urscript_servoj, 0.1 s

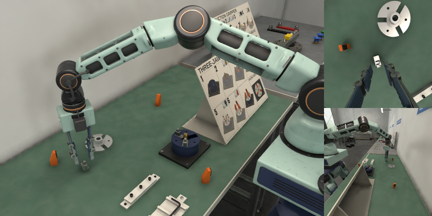R joints -11 69 45 60 134 -67 75, 583 339 917, 0 0 -100, -38 -92 0, 35. Torso joints 431. Base. Camera -88 747 1573, 54 -64 -54, -76 -65 0
servoj([-0.1951, 1.2033, 0.7817, 1.0453, 2.3456, -1.1669, 1.3139])
rq_move(191)
set_torso([0.431])
set_base([0.000, 0.000, 0.0000])

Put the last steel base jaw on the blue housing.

servoj([-0.1997, 1.2332, 0.7704, 1.0419, 2.3320, -1.1370, 1.3178])
rq_move(205)
